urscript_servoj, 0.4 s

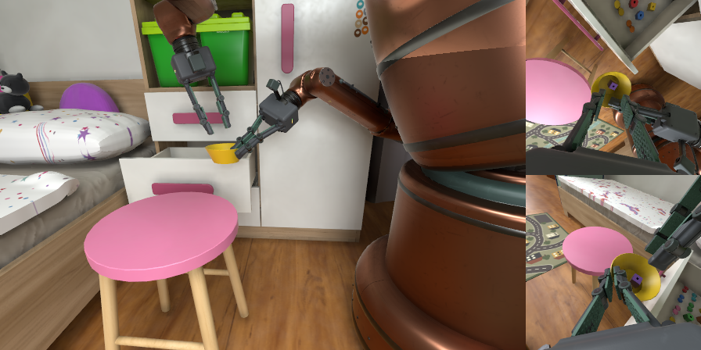R joints 36 -9 -52 106 22 -66 134, 468 343 502, 8 84 -54, 91 16 38, 5. L joints 50 91 -30 123 106 -87 31, 536 365 565, -26 -19 -95, -21 -94 25, 37. Torso joints 55. Camera -85 708 680, 73 -58 -35, -63 -78 -2
servoj([0.6334, -0.1502, -0.9033, 1.8495, 0.3851, -1.1503, 2.3382]) # right
rq_move(245) # right
servoj([0.8675, 1.5844, -0.5270, 2.1447, 1.8514, -1.5129, 0.5430]) # left
rq_move(186) # left
set_torso([0.055])

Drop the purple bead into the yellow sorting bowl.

servoj([0.7208, -0.2233, -1.0001, 1.6975, 0.4498, -1.1194, 2.2776]) # right
rq_move(255) # right
servoj([0.8519, 1.7220, -0.4557, 2.1794, 1.9152, -1.4691, 0.5266]) # left
rq_move(92) # left
set_torso([0.056])
